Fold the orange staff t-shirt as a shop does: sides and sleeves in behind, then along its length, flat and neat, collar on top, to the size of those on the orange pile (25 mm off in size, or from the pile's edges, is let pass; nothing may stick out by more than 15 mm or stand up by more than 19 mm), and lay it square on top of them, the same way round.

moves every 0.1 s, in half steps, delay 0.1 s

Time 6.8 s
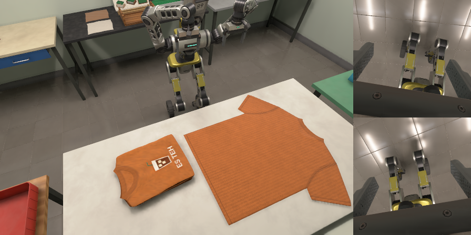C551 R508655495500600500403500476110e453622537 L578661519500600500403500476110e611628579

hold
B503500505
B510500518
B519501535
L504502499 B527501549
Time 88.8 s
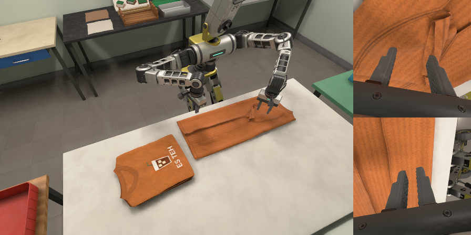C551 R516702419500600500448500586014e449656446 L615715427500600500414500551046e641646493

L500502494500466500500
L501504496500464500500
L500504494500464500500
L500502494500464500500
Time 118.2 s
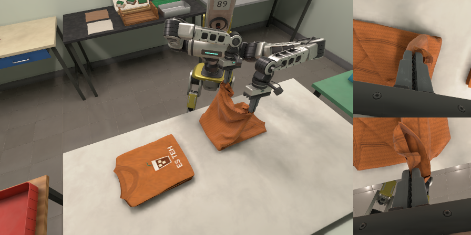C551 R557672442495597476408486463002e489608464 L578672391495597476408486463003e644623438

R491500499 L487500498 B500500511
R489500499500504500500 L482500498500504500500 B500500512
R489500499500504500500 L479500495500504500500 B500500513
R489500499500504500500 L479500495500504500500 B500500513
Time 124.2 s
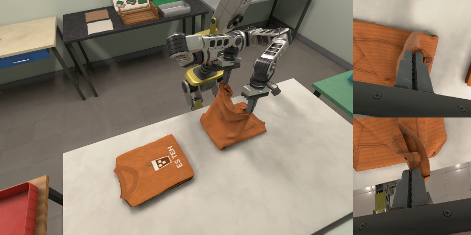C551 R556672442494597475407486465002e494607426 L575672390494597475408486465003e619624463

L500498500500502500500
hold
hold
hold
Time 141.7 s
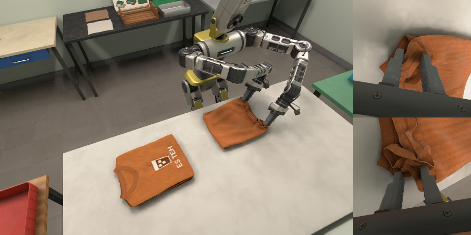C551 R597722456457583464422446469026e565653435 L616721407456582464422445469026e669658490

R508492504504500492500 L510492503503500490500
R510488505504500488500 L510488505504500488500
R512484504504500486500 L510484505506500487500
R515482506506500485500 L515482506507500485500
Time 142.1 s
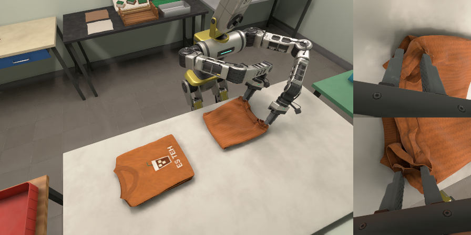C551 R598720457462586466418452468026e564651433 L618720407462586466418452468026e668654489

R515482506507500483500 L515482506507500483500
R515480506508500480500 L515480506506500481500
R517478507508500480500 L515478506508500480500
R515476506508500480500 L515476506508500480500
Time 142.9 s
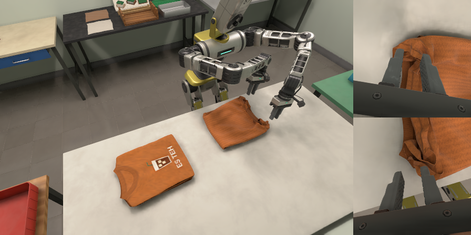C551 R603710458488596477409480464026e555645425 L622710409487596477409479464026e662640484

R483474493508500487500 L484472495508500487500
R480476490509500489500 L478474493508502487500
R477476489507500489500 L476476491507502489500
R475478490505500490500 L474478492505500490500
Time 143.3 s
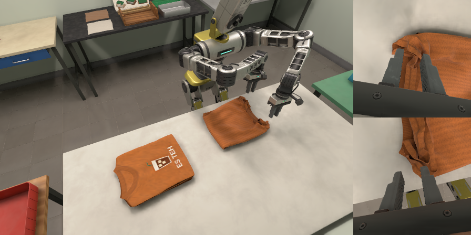C551 R600704457497598483407491463026e546643419 L619704408497598483407491464026e656636478

R475480490506502492500 L474480492505500490500
R477482489506502492500 L474484492506500492500
R480486490504500494500 L478486493504500494500
R485492494 L488490496502500495500
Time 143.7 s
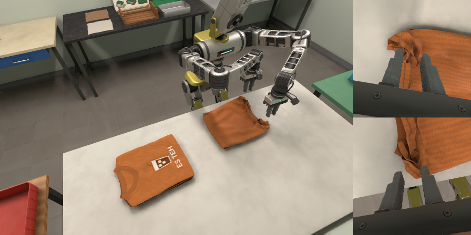C551 R594700454504599486407499464026e537642414 L613700407504599487407499463026e649633473

L495496498
R500500500500500500500
hold
R500502500500500500490 L500502500500500500490
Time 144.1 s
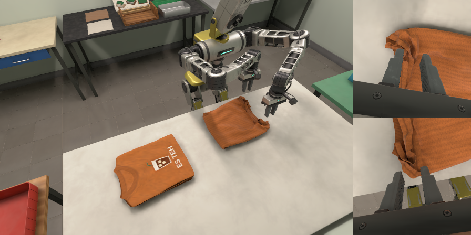C551 R593699454505599487407500464026e536642414 L612699406505599487407500463026e648633473

R490506497 L489506498
R478512493 L477512493
R466518488 L467518490e477502483
R463522485 L463522490
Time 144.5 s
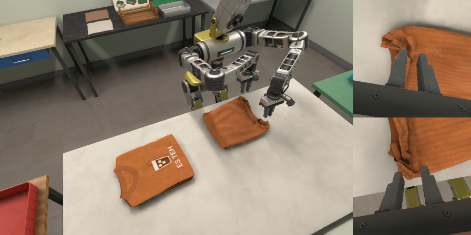C551 R590701453505599487407500463022e534643413 L609701405505599487407500464016e646634471

R463528485 L461528490
R463534485 L461534490
R466538488 L465538491
R471540489 L470540491
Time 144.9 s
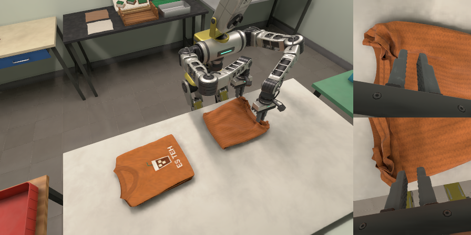C551 R581708450505599487407500464016e525647409 L599708403506599487407501463016e639637465

R478542491 L477542493
R483542493 L485542494
R488542496 L490542495e489516493
R492540496 L490542497
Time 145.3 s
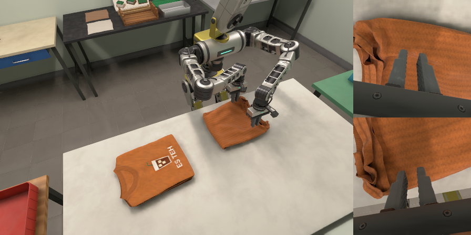C551 R577718448505599487407500464016e522652407 L596718401505599487407500463016e636642462

R496536499 L493536498
R497530499 L500530500
R505520502 L505518502
R512506504 L512506504
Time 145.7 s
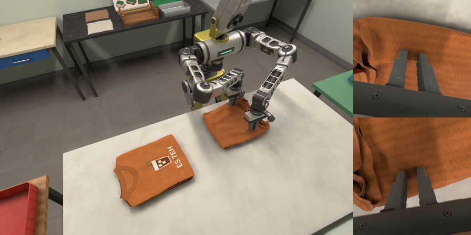C551 R577724448505599487407500463016e522656407 L595724401506599487407500463016e635646461

R517500507 L517502507
R520500508 L520502508
R522502509 L522500509
R525500510 L524500509
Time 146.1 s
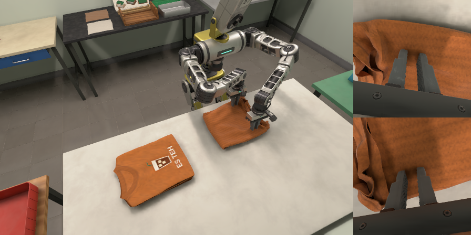C551 R581725449505599487407499464016e527657409 L599725403505599487407500463016e638645463

R527500512 L527500510
R529500509 L529500511
R529500511 L529498511
R530498513 L530498513e522490516
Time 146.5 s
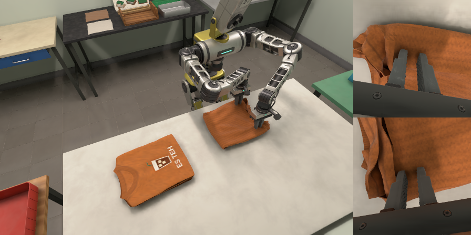C551 R587725452505599487407499464016e533657411 L605724405505599487407500464016e643645466

R530498513 L532500512e523490517
R532500512 L532500512e523492517
R532502512 L532502512
R532504512 L532504512
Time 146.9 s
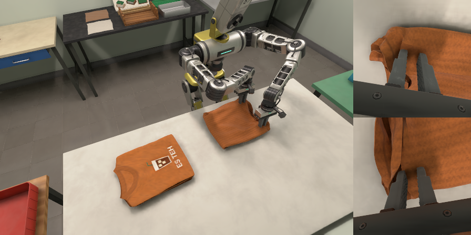C551 R594724455504599487407499464016e539658414 L612724408505599487407500464016e648643470

R532506512 L532506512
R531506510 L530508513
R529506511 L529508511
R527508512 L529506511
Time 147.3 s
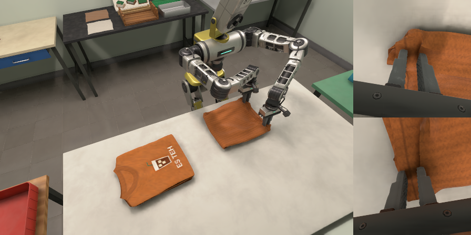C551 R600726457504599487407499464016e544659416 L618726410505599487407500463016e652644472

R527506512 L527506510
R525504510 L525506510
R522504509 L522504509
R522504507 L520504508
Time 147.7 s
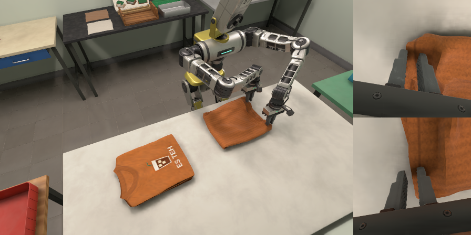C551 R606727459504599487407499464016e549660420 L624727413505599487407500463016e656644476

R519504506 L518504509
R515502506 L517502507
R508502504 L510502503
R503500501
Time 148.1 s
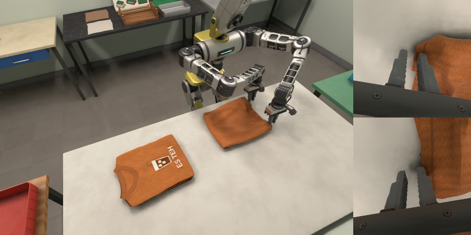C551 R609727461505599487407499464016e552661422 L628727414505599487407500464016e658645478

L500500500
Le498492501
hold
R500500500
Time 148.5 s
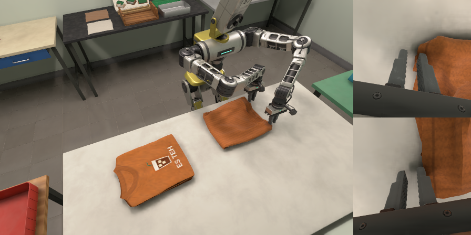C551 R609728461505599487407500463016e553661422 L628728414505599487407500463016e658644478

R500498500 L500498500
R506486504 L505482502
R509470507 L509464507
R512460511 L515454512
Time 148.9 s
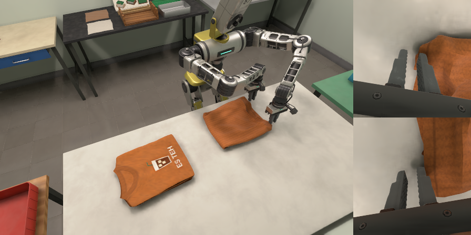C551 R611724461505599487407500464016e553659423 L629724415506599487407500463016e659642480

R513456513 L516452516
R515456512502496495500 L520452516502494495500
R515456512503490490500 L525454519503490490500
R514456510504488488500 L528456520504486488500e498464513
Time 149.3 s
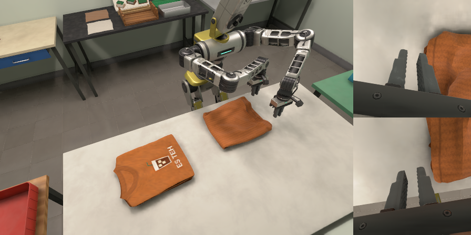C551 R614715464509599488408503460016e554655424 L633713418509599488408504460016e662636485

R515456512506486487500 L529454522506486487500e496462512
R515456512506484487500 L531454523508484487500e496468512
R515456512506484487500 L534456524508484487500e496472514
R515456512506484485500 L534458524506484487500
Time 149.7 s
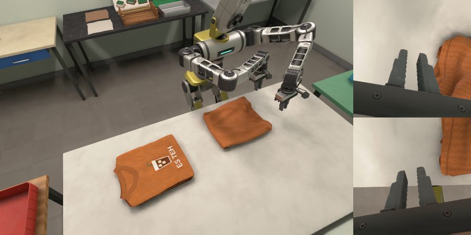C551 R616706466518598493413513452016e553652422 L639705423519598494414513451016e661631487

R514458510506484485500 L534460524506484485500
R511462509506486485500 L534464524507486485500
R510468509508486487500 L534470524506486487500
R509474507506486487500 L533476522506486487500
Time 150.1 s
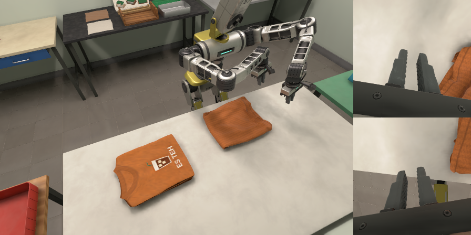C551 R619697469529596500421524443016e550650421 L647696428529596501422524443016e661625490

R509478507506486487500 L531480521506486487500
R506484506504488488500 L528486520504488488500
R503486503505490490500 L527490518503490490500
R503490503504490492500 L522494516504492492500e498490505
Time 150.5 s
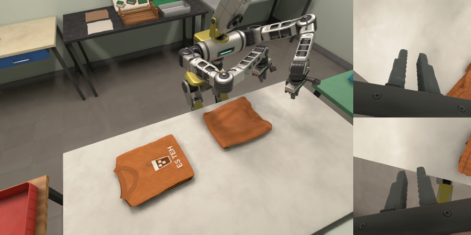C551 R621693470537592507430533437016e547651418 L653692433537593508430533436016e661623492

R503494501502492493500 L519496512504492492500
R501498502502496495500 L511498509
hold
hold
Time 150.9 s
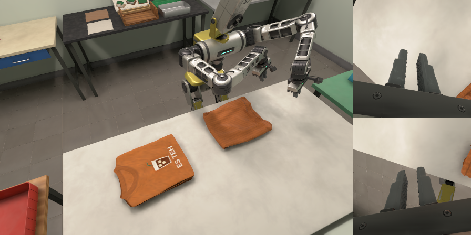C551 R621692470541591511435538434016e545652417 L657691435540591511434537434016e661622493

hold
B500500499
B499500495
B499500488
B498500481
B498500474
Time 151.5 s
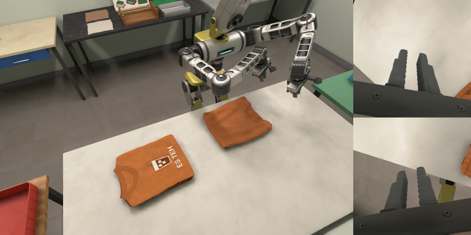C551 R620692470541591511433538436016e543652417 L655691434540591510433537435016e660622492

R499500498 L499500498 B497500468
B496500462
B496500457
B495500451
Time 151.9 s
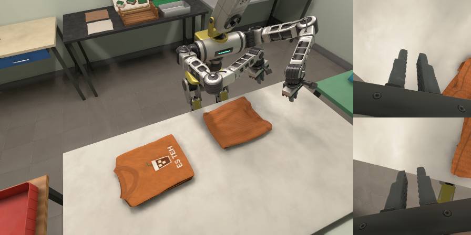C551 R615692464542591507428538442016e533652419 L646692425541591507428537442016e657622482

B495500445
L498500501 B494501440
B494501436
R500500500 L500500500 B493500432
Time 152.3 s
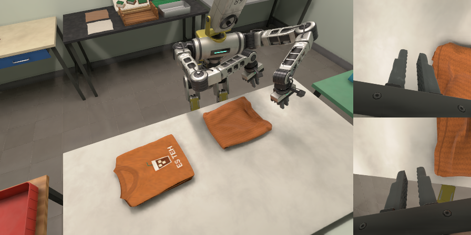C551 R605692456542591500419538455016e517652426 L629692413542591500419537455016e649622467

B493500428
L497500499 B493501425
B493501422
R500500500 B492501420
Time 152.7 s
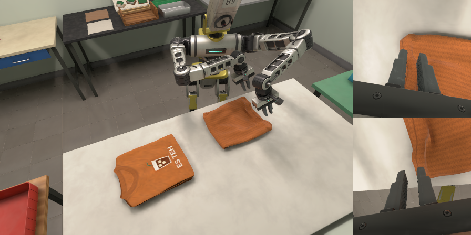C551 R587692448541591489411538476016e492652442 L600692400540591489410537476016e630622445

B492500418
B492500416
B492501416
B492501416
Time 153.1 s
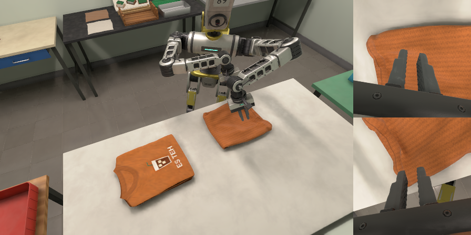C551 R568692444537591480407538499016e474652462 L568692394537591480407537499016e609622431

B492501416
B492500417
B492500419
B493501421
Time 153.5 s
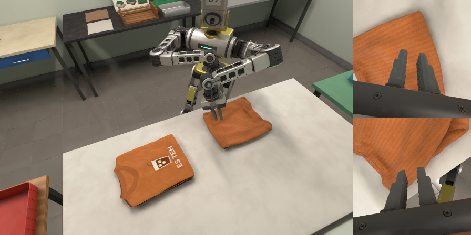C551 R550692445532591472410538520016e464652480 L539692396531591472409537520016e591622424

B493501423
B493501426
B493500429
B494500433
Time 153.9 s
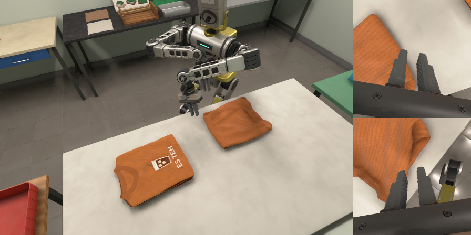C551 R530692451523591464418538543016e456652510 L507692406523591465418537543016e561622420

B494500438
L502500499 B494501443
B495500448
B496500453
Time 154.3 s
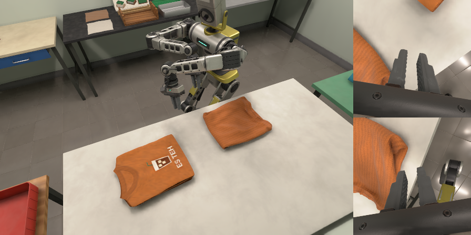C551 R518692458516591461427538557016e456652529 L487692419516591461427537557016e543622422

B496500459
B496500465
R502500499 B497500471
L501500497 B498500477
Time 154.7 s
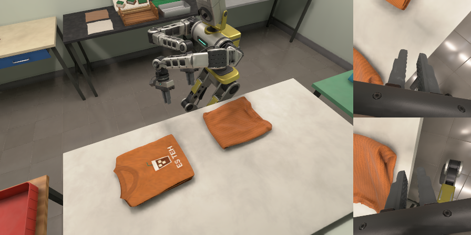C551 R511692464511591459435538566016e457652541 L475691429511591460434537566016e532622424

B499500484
R501500497 B499500491
B501500497
B507500499
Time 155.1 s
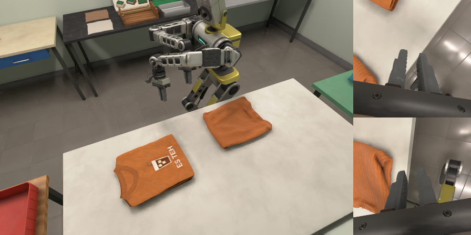C551 R508692466510591459437538568016e458652544 L472692432509591459437537568016e529622425

R500500500 B517500500
B528500500
B538500500
B547500499
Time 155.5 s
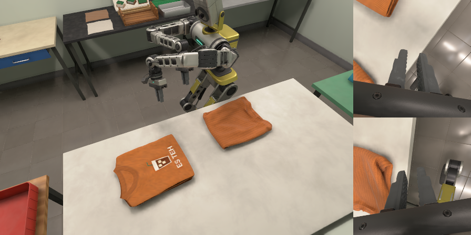C551 R502691463509591459437538568016e452652541 L466691429509591459437537568016e523622422

B554500499
B559500499
B563500499
B566500499
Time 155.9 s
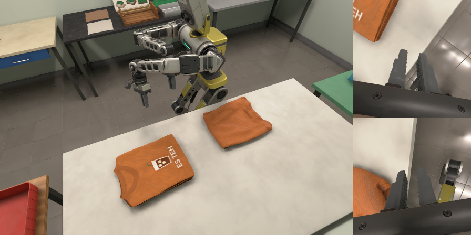C551 R481692454509591459438538568016e431652533 L444691420509591459437537569016e502622413

B567500499
B566500499
B563500499
B558500500
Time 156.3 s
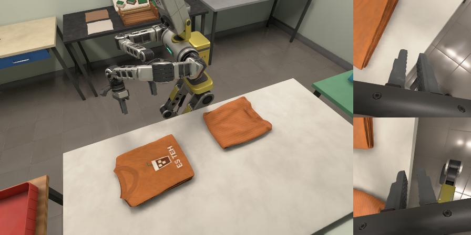C551 R451692441509591459438538569016e398652519 L414692408509591459438537569016e469622399

B552500500
B545500499
B536500499
B526500500
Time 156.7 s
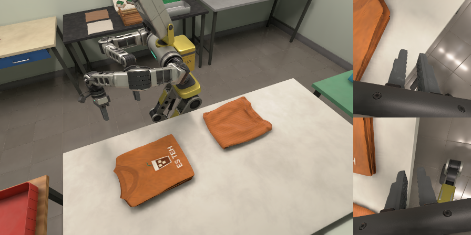C551 R430692433509591459438538569016e380652511 L393692399509591459438537569016e450622391

B516500500
hold
hold
hold
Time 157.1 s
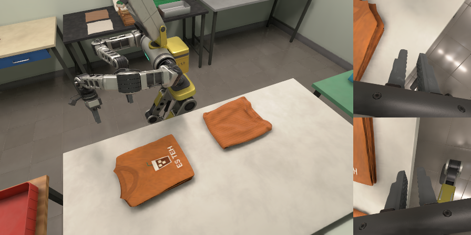C551 R425692430509591459438538569016e376652509 L388692397509591459438537569016e446622390

hold
hold
hold
hold
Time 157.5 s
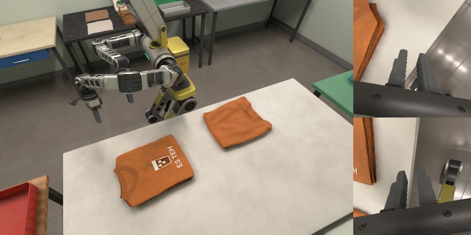C551 R425692430509591459438538569016e376652509 L388692397509591459438537569016e446622390

B500500504
B501500514
B502500529
L501500497 B502500543
B503500554
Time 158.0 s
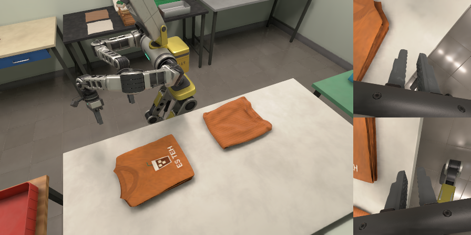C551 R429692427512591459434538565016e375652501 L394692392511591460434537565016e455622387

R502500499 B504500563
L502500499 B504500569
R502500499 B504501572
B504501573
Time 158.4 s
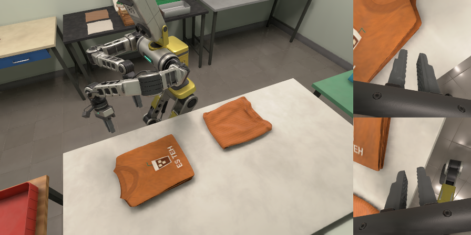C551 R441692420518591462424538553016e375652486 L412692379518591462424537553016e470622385

B504500570
B504500564
B503500555
B503500545
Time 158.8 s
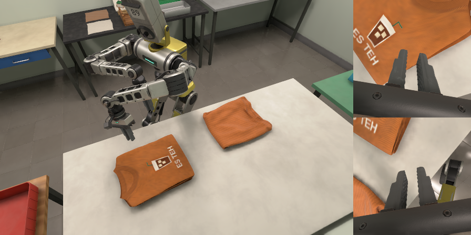C551 R457692414526591467415538536016e378652464 L438691368525591467414537536016e493622386

L498500501 B502500532
R498500501 B501500517
L496500501
R498500501
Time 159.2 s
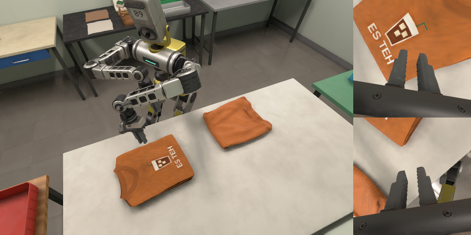C551 R465692412529591469411538527016e382652454 L451692364529591470411537527016e504622388

hold
hold
hold
B500500502
B501500510
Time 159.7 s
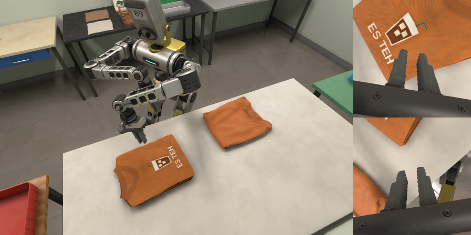C551 R465692412529591469411538527016e381652454 L450691364529591470411537527016e503622388

B502500523
L502500499 B502500536
R502500499 B502500547
B503500557
